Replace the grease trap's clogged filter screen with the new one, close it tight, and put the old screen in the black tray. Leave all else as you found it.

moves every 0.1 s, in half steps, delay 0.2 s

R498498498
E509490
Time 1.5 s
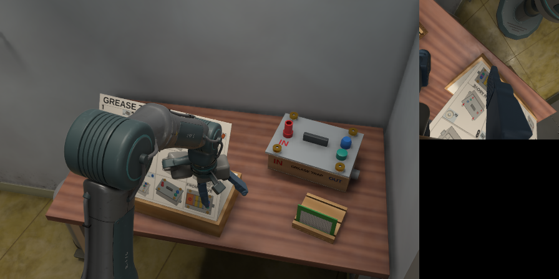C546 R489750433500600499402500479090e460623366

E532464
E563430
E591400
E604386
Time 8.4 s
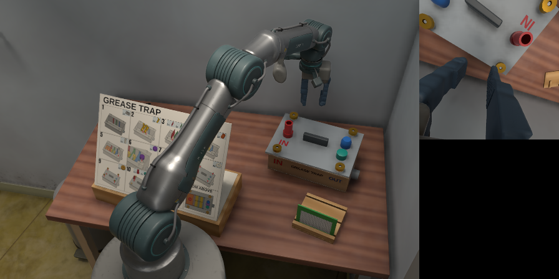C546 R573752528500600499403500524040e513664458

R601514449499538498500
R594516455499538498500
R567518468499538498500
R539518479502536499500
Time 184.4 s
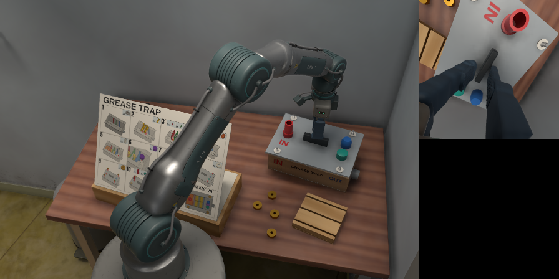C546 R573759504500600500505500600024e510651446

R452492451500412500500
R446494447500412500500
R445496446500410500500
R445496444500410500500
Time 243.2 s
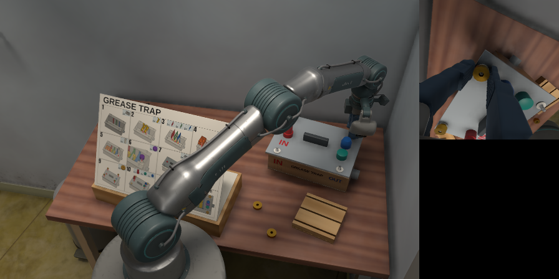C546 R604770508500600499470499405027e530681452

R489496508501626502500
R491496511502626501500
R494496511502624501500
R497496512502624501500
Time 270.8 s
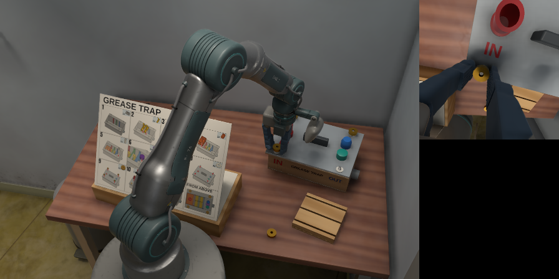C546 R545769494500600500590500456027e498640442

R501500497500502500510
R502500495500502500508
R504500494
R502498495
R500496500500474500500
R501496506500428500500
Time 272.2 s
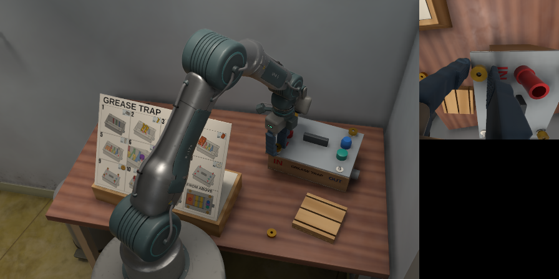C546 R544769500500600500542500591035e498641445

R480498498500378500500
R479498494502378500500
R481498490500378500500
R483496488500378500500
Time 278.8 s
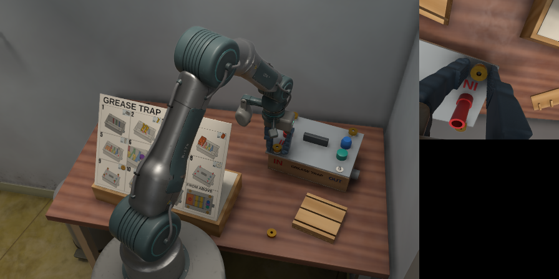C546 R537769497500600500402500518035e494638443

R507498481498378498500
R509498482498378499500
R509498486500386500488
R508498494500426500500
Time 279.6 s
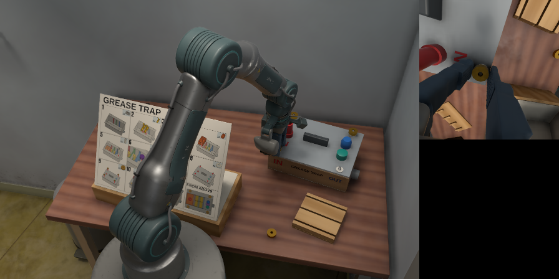C546 R540769493499600500457499410027e496638441

R489498505500592500500
R489498509500618500500
R491498511500622500500
R494498513502622501500
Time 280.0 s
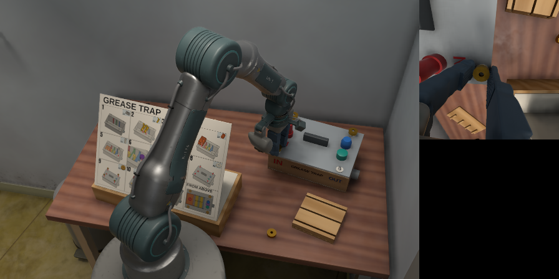C546 R539769494500600499417499444027e495638442

R497498514502622501500
R500498512502622500500
R503498512502622500500
R505498511502622499500
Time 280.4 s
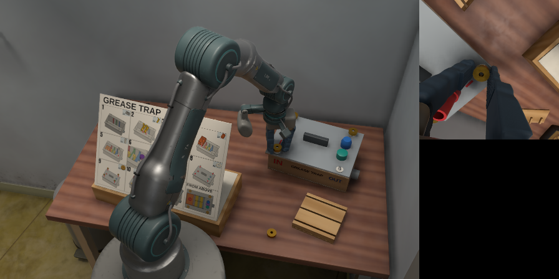C546 R539769497500600499403500526027e495639443

R507496510502622499500
R509496505502622499500
R510496503501622498500
R511496501500622500500
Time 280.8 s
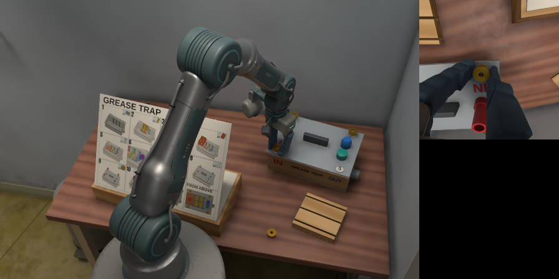C546 R540769499499600499447500585027e496640444

R513496497500622500500
R512496494500622500500
R511496492500622498500
R509496490499622498500
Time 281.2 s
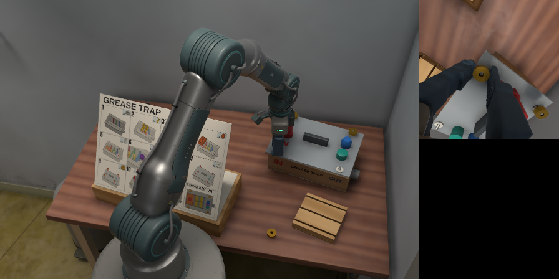C546 R543769499499600500529501596027e498641444

R508496487500622500500
R505496486500624500500
R502496485500624500500
R498496485500622500500
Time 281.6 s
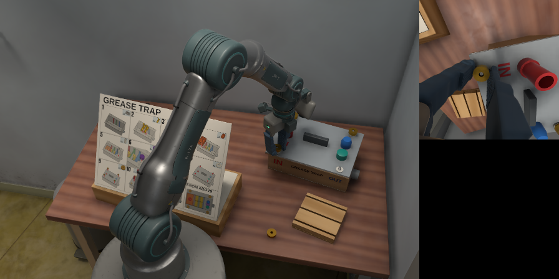C546 R545770497499600500591501540027e498641443

R495496486500614500500
R495496491500574500500
R496496495498530501500
hold
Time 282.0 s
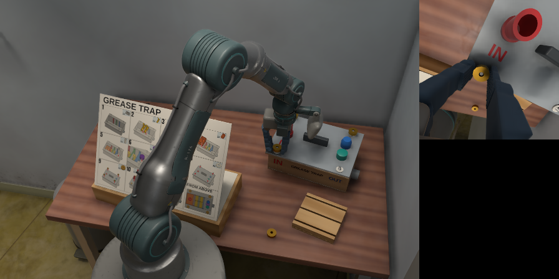C546 R545770494500600500591500458027e498640442

R499496498500500500500
hold
hold
R501496497500500500510
R504496496500500500508
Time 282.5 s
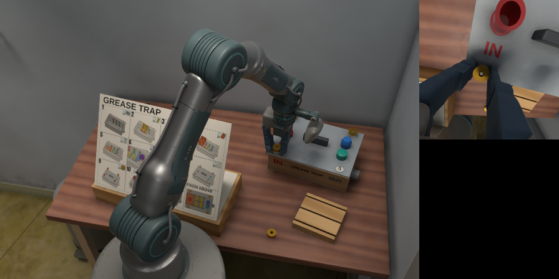C546 R545770494500600500590500456027e498640442

hold
R501498497500492500500
R500498504500452500500
R501498511502408499500
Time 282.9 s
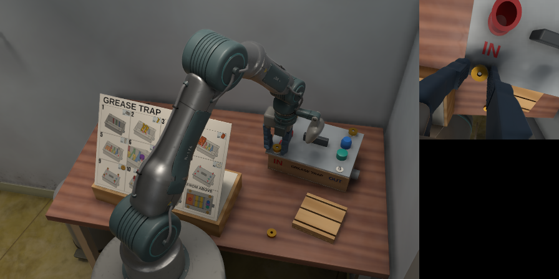C546 R546769494500600499590500456035e498640442

R499496515502384499500
R496496515500378500500
R491496515500378500500
R488498513500378500500
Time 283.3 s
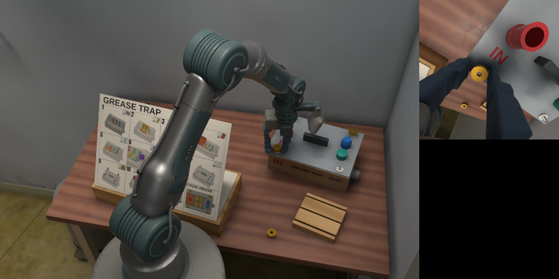C546 R546769497500600500599500517035e499641444

R485498510500378500500
R484498507500378500500
R482498503502378499500
R482496499502378499500
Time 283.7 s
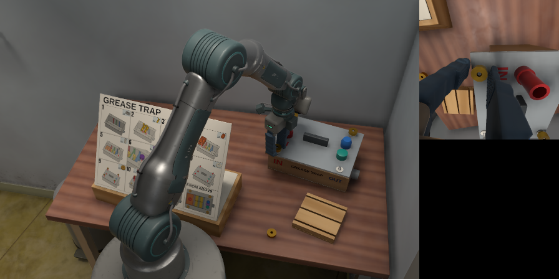C546 R544770500500600499542501591035e497641445

R481496496500378500500
R482496494500378500500
R484498490500378500500
R484498486500378500500
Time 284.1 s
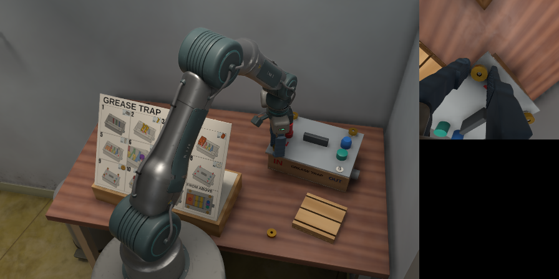C546 R540769500500600500469500595035e496640445

R486498482499378502500
R490496482500378500500
R496496480500378500500
R498498480500378500500
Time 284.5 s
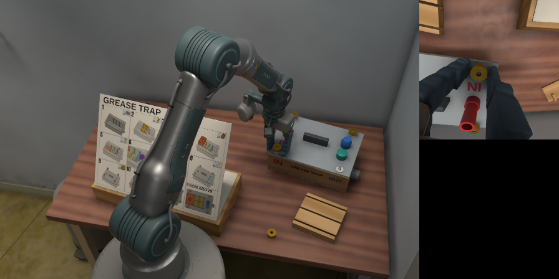C546 R538769497500600500408500538035e494638443

R502498480500378500500
R507498481500378500500
R509496482499378497500
R510496485499386497465
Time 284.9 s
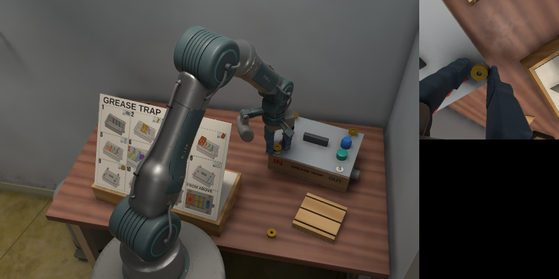C546 R538770494499600500410500455035e495637441

R507498493500426500500
R506498501500470500500
hold
R497498499500508500500
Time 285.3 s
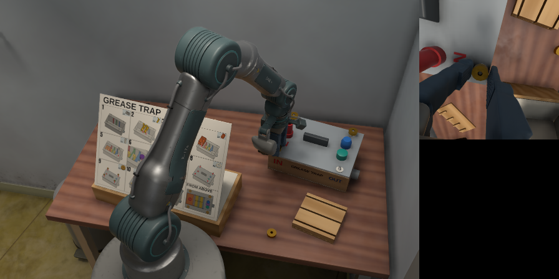C546 R540769493500600500456500410027e495638441

R494500501500548500500
R489500505500592500500
R488500508500618500500
R490500510500624500500
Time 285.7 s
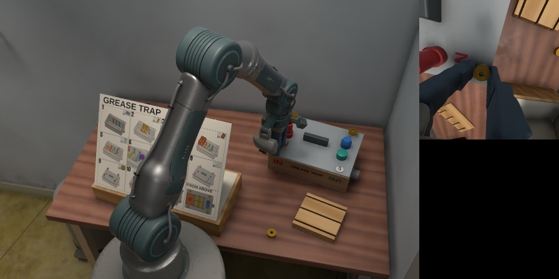C546 R540769493500600500439500421027e495638441

R492500512502624501500
R495500513502624501500
R500500512502624500500
R503500512502626500500
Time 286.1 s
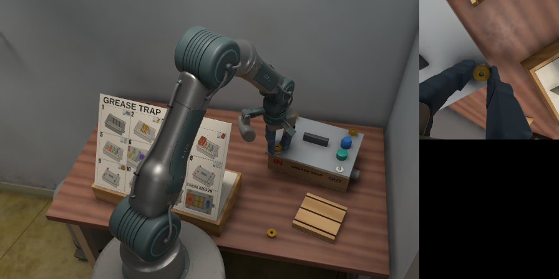C546 R539769496500600499400500505027e495638443

R505500511502626499500
R507500510502624499500
R508500506502624499500
R510498503502624501500
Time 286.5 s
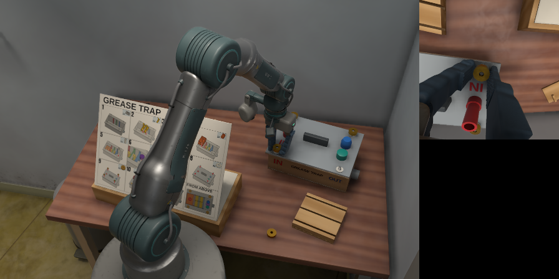C546 R540769498500600499431500573027e496640444

R511498501502626501500
R513498499500626500500
R512498494500624498500
R510498492500618498500
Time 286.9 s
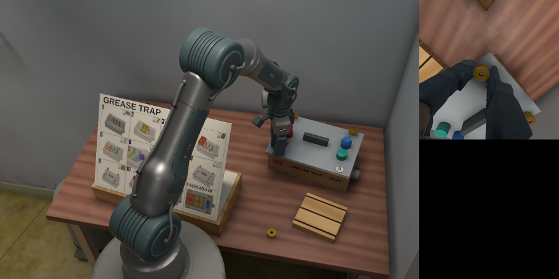C546 R543769499499600500522501598027e497641445

R506498493500588500500
R504498495500556500500
R501498496500536500500
R501498496500532500500
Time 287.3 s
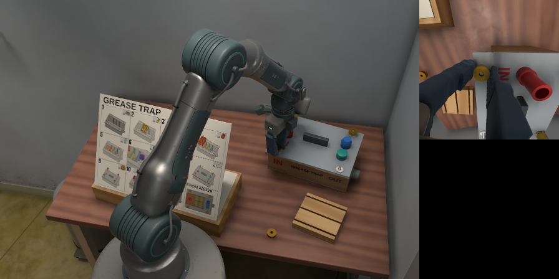C546 R544769498499600500573500568027e498641444

R501498496500532500500
R501498496500532500500
R500498496500532500500
R500498496500532500500
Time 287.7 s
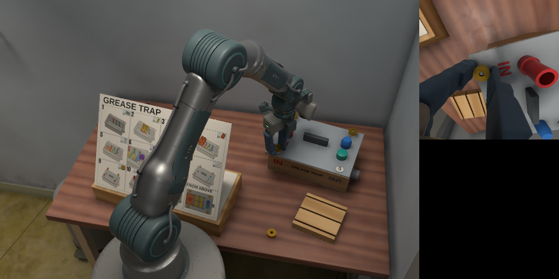C546 R545769497500600500587500550027e498641444

R499498497500522500500
hold
hold
R498498499500504500510
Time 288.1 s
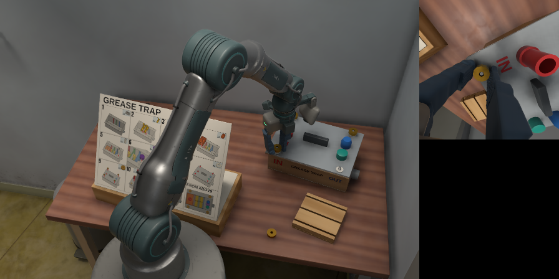C546 R545769497500600500594500535027e498641443

R498498499500504500509
R499498497500502500500
hold
R499494496
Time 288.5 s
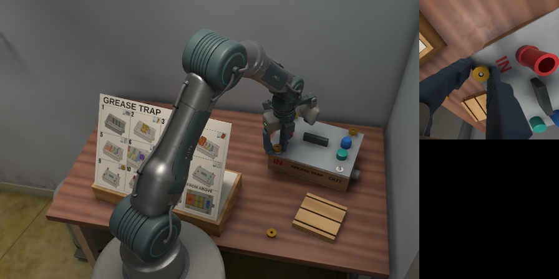C546 R545770497500600500594500534036e498641444

R501484498
R503470499500498500500
R501464492500480500500
R496468477500460500504
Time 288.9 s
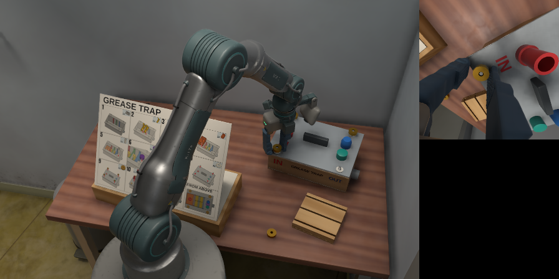C546 R546767497500600500594500535036e498640443

R486488445500448500500
R478506412500446500500
R473524390500448500500
R475534386500452500500
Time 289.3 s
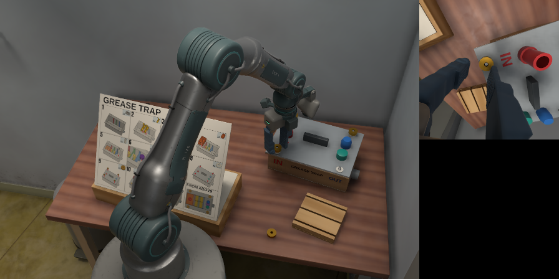C546 R544764490500600500581501559040e495635436

R474540387500454500500
R474544389499456499500
R473544388499456498500
R475546390497456499500
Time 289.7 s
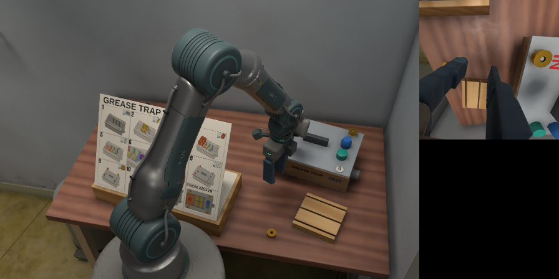C546 R539773465500600500554500584040e495631428

R478554400498450501500
R482562419498448501500
R488558447500454500500
R494546475500464498500
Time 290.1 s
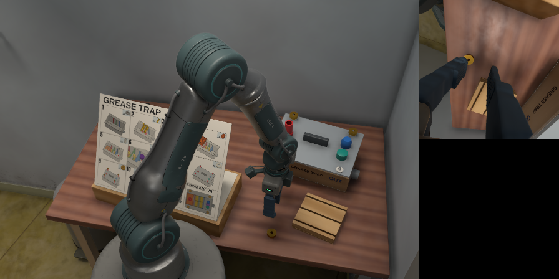C546 R535782447500600500527500596040e501633423

R497526492498478498500
hold
hold
hold
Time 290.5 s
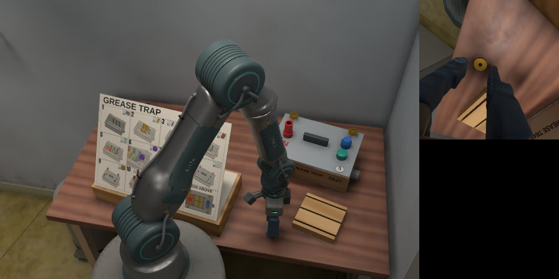C546 R534790442500600500505500600040e506636425

hold
R498520496502502500500
R498540494502504500500
R500548494
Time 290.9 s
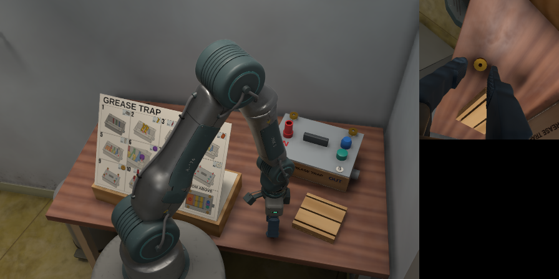C546 R534791442500600500506500600040e507637426

R500538496500502500495
R498524494
R497510492
hold
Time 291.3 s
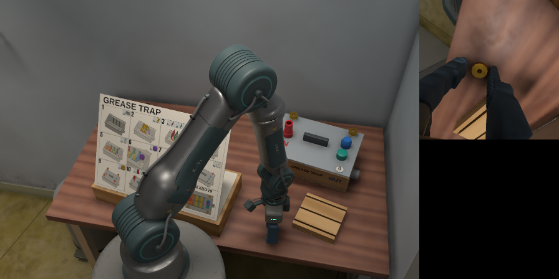C546 R534800442500600500507500600036e513643429

hold
R498498498
R498498498500500500486
hold
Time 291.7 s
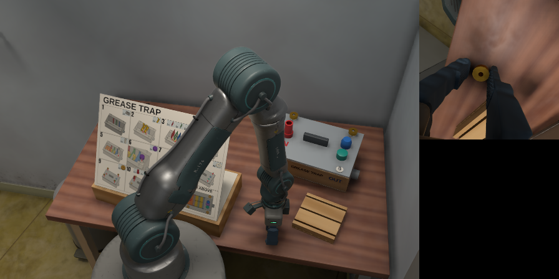C546 R534800441500600500507500600035e514643429

hold
hold
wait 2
R500480498500492500500
R500462498500482500500
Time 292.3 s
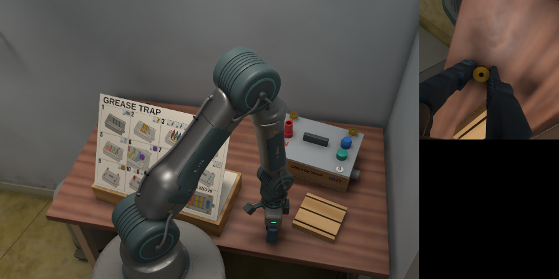C546 R533800441500600500507500600027e514643429

R506444504500460500500
R518438512500438500500
R542434529500426500500
R563438544500428500500
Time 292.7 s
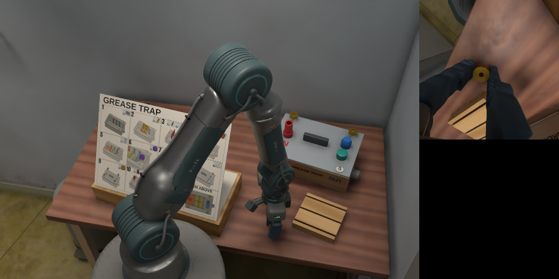C546 R536790443500600500474500597027e507637425

R577442553500432500500
R580446556500436500500
R581446556500438500500
R580446557501438498500
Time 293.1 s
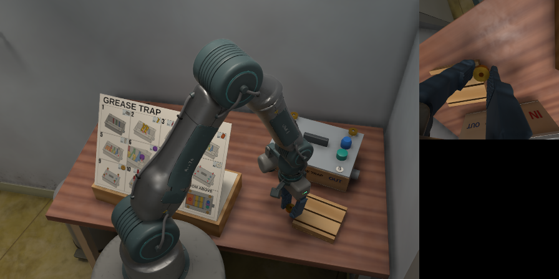C546 R552778454499600500433500574027e505635425

R581446558501438499500
R579446557502438499500
R580448556502438499500
R580450554502436499500
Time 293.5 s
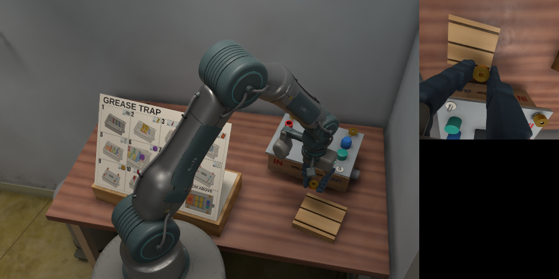C546 R566769465499600500410499544027e508639428

R570458547499430498500
R554468539500424498500
R533484523502430498500
R514496508502442498500
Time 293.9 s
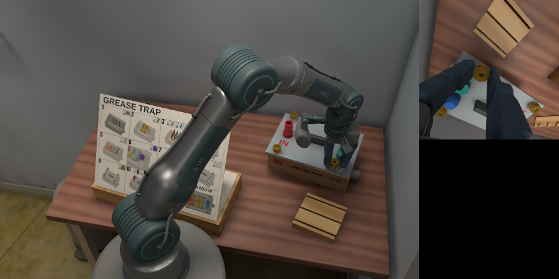C546 R581761475499600499400499496027e513644432

R504500501500466498500
R499500498
hold
hold
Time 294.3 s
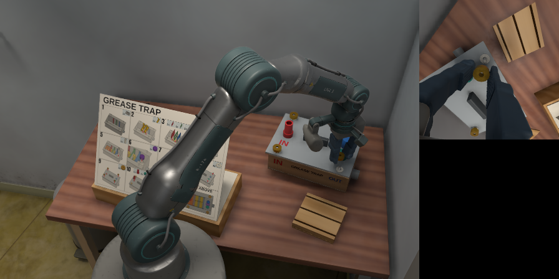C546 R583761476500600500405500469027e515646433

hold
R499496497
R499498496
R502504488
R505512478502500501500
R505516478
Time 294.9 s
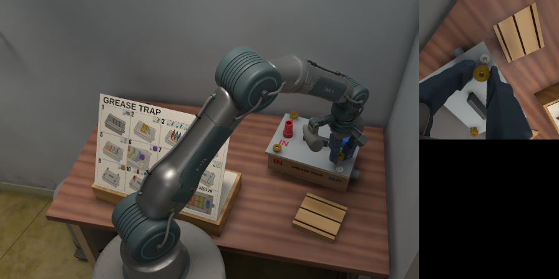C546 R583762476500600500405500470027e515646432

R502518486
hold
R497502497
hold
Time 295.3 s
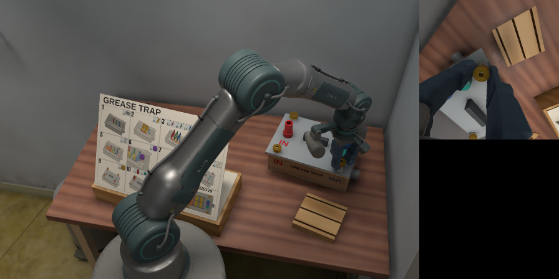C546 R584766473499600500405500470027e517647432

hold
hold
R499498497
R499500497
R499502497
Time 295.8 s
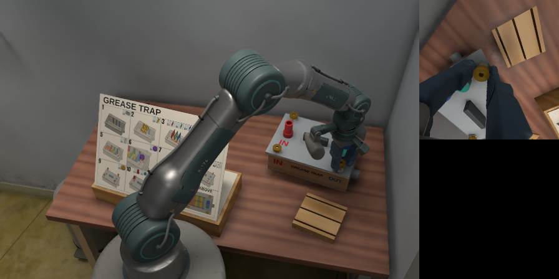C546 R584766473500600500405500470027e516647432

R499504497
R499506497
R499506497
R499506497
